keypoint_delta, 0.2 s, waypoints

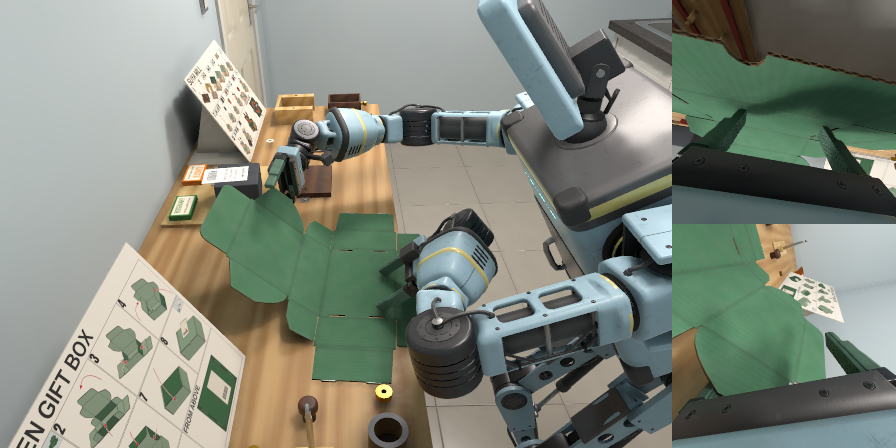R -154 592 978, -27 28 -92, -4 -96 -28, 110. L 72 711 826, -73 68 9, -12 0 -99, 100. Base. Camera 729, -2 56 83, 100 4 0

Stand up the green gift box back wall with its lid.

R506504503506485484510479504 L495514499507505499507506499 B500500500
